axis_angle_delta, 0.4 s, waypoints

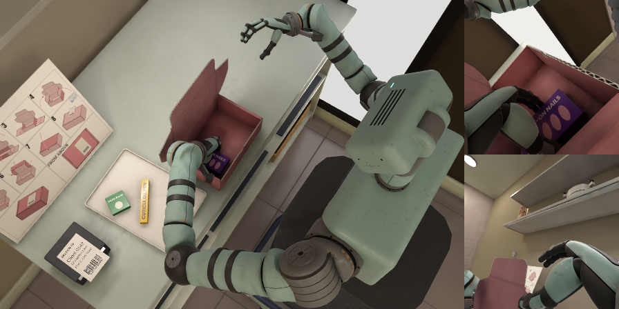R 476 -220 1088, 11 92 -38, 68 21 70, 60, tips 13 3 105, 18 76 106, 4 76 105. L 451 25 838, 0 1 -100, -6 100 1, 65, tips 13 1 104, 18 -77 105, 3 -77 105. Base. Camera 101 462 2162, 21 -33 -92, -82 -57 2

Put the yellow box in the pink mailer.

right position: 0.0 0.0 0.0; gripper: 6.0; thumb: 0.0 0.0 0.0; index: 0.0 0.0 0.0; middle: 0.0 0.0 0.0
left position: 0.0 0.1 1.3; gripper: 6.6; thumb: 0.0 -0.1 0.0; index: 0.0 -0.1 0.0; middle: 0.0 -0.1 0.0
base: 0.0 0.0 0.0
